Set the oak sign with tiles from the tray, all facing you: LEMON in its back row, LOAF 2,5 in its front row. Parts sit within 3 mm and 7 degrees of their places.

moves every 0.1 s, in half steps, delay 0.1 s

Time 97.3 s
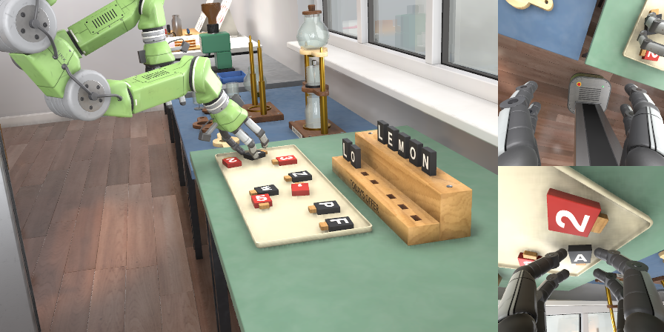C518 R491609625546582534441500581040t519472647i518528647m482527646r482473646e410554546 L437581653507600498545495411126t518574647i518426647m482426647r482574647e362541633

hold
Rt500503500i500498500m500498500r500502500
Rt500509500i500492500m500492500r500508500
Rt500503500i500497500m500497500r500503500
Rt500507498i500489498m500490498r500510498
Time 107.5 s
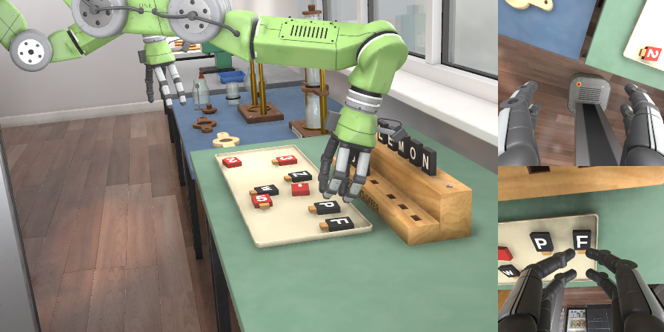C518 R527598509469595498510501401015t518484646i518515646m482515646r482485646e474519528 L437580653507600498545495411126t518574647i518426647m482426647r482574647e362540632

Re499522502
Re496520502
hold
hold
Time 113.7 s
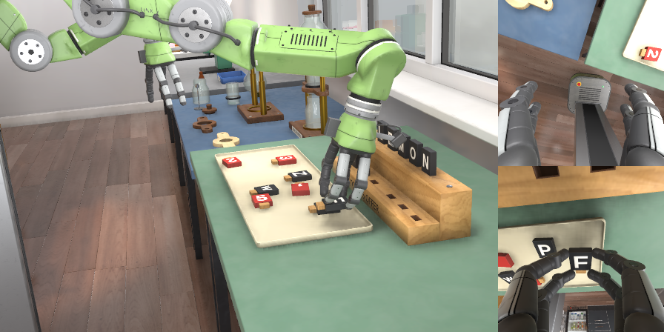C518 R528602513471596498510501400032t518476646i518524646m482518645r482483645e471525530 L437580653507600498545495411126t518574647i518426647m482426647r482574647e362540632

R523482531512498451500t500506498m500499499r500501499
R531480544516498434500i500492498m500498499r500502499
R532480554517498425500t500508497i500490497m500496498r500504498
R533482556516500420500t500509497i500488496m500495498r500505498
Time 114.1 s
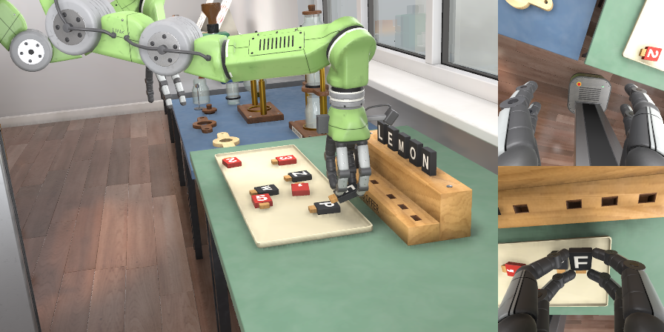C518 R535598521511599507513506401032t518476646i518524646m482516644r482484644e450539534 L437580653507600498545495411126t518574647i518426647m482426647r482574647e362540632

R527482558513500420500t500510497i500486496m500494498r500506498e380578528 Le502498501
R521480556510500425500t500511497i500484495m500494498r500506498
R516482553506502431500i500483495m500495499
R512486548505502432500t500514496i500481494m500494498r500505498
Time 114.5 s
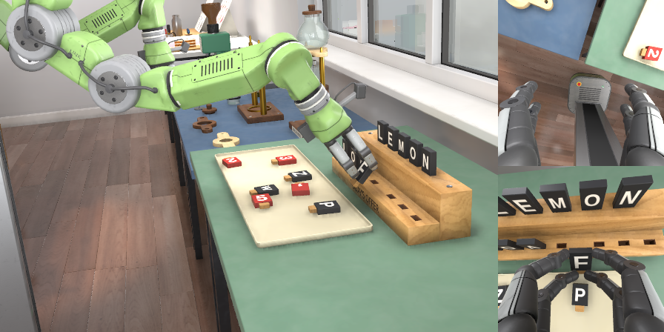C518 R542594532557581514516506402031t518477646i518524646m482511642r482489642e431550539 L437581653507600498545495411126t518574647i518426647m482426647r482574647e362540632

R510496544503500436500m500496499r500504499
R510502540503500440500
R508508529502502456500
R506512513501502472500
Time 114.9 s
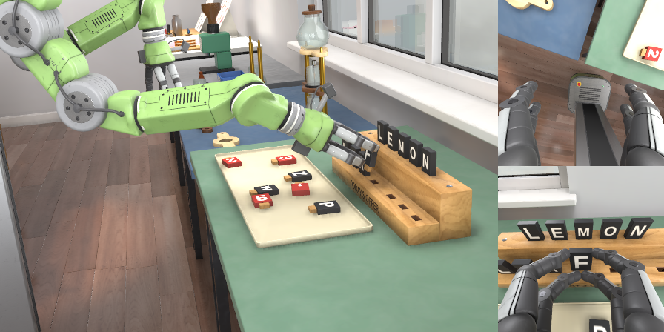C518 R546591542587546516518501402031t518477646i518523646m482507641r482493641e415558542 L437580653507600498545495411126t518574647i518426647m482426647r482574647e362540632

R504510505502500485500t500511497i500483495m500501501r500499501
Rt500507499i500489498m500506503r500493503
Rt500506499i500491498m500508503r500492503
hold
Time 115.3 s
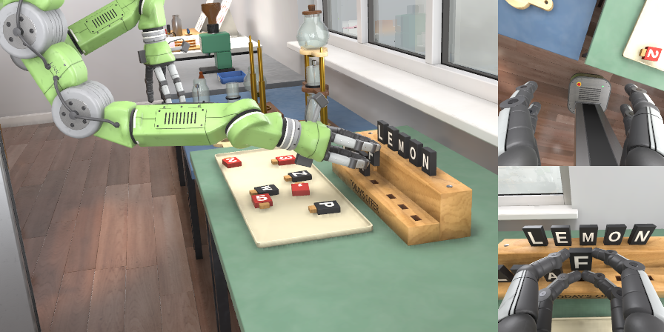C518 R547593544593534516517500401031t518477647i518524646m482508642r482492642e413560543 L437581653507600498545495411126t518574647i518426647m482426647r482574647e362540632

Rt500507498
Rm500501500
hold
R498500499
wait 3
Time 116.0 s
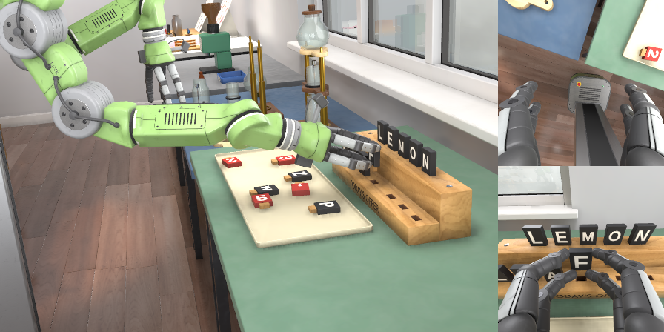C518 R547593544593534516517500401032t518476647i518524647m482515644r482485644e413561543 L437581653507600498545495411126t518574647i518426647m482426647r482574647e362540632

R498506503500502496500e500488500 Le498490499
R498512503502504494500e499492502
R497518501502504497500
R497520501501502498500
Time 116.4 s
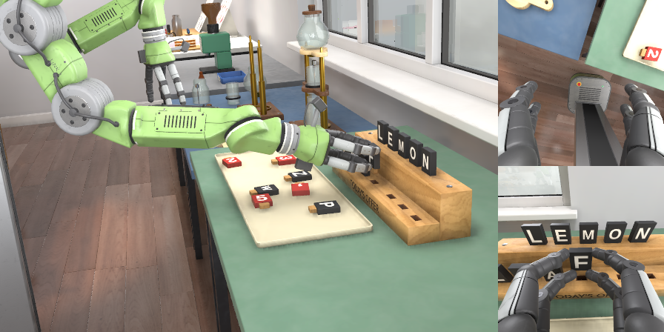C518 R547596544594532514515500401032t518476647i518524647m482515644r482485644e413560543 L437581653507600498545495411126t518574647i518426647m482426647r482574647e362539632

R498516499
R498514499
R497512501
R497510501
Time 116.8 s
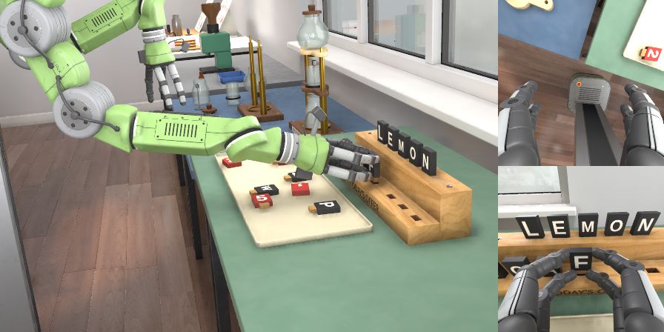C518 R547599544594531514515500401032t518476647i518524647m482515644r482485644e414561543 L437581653507600498545495411126t518574647i518426647m482426647r482574647e362539632

hold
hold
hold
R498504499
R498508499t500505498i500493498
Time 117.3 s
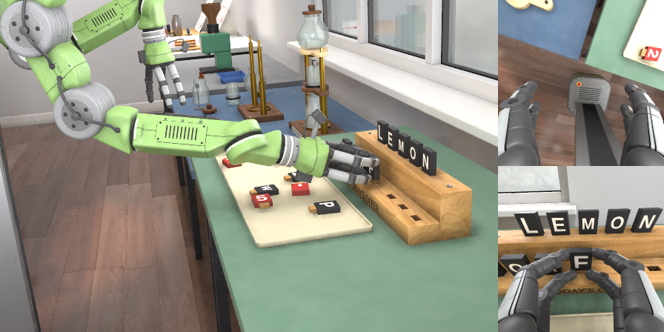C518 R547600544594531514515500401032t518476647i518524647m482515644r482485644e414561543 L437581653507600498545495411126t518574647i518426647m482426647r482574647e362539632

Rt500502499i500498499
R499500502t500499500i500501500
Rt500499500i500501500m500502500r500498500
Rt500498500i500502500m500503500r500497500
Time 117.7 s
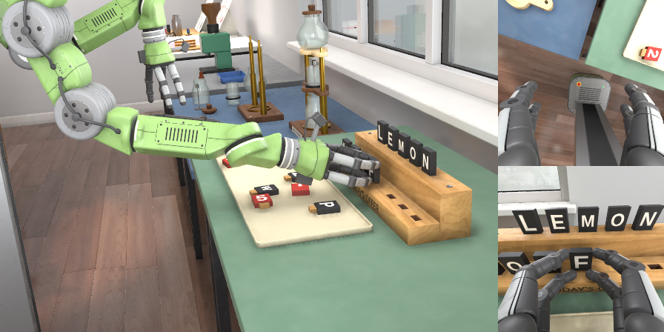C518 R547601544594531514515500401034t518476647i518525647m482515644r482485644e414561543 L437581653507600498545495411126t518574647i518426647m482426647r482574647e362539632

Rt500497500i500502500m500504500r500496500
Ri500503500
Rt500499500i500501500m500506501r500494501
R497498498i500499500
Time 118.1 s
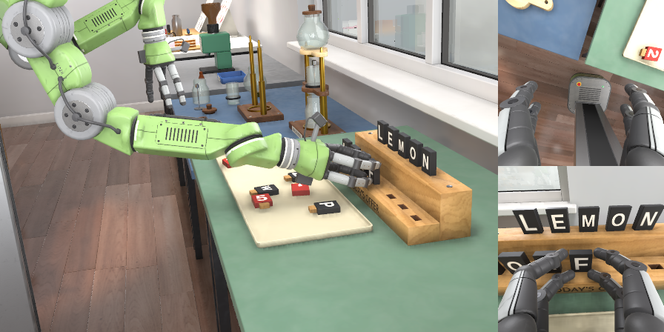C518 R547601544594531514515500401039t518473647i518528647m482518644r482481644e414561543 L437581653507600498545495411126t518574647i518426647m482426647r482574647e362539632

R489490498
R484482499497498501500i500499500m500503501r500497501
R481482504483488501500t500501500m500503501r500497501
R480488513467478503500m500503501r500497501
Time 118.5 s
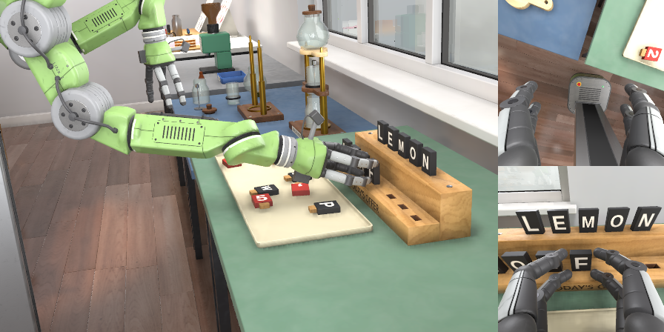C518 R545599544594532515516498401038t518473647i518527647m482523645r482477646e411561543 L437581653507600498545495411126t518574647i518426647m482426647r482574647e362539632

R473490523450464504500
R468490532440452502500t500503500i500497500m500499501r500502501
R464492538437446498500t500509500i500491500m500493501r500508501
R464492541439444495500t500502500i500498500m500499500r500502500
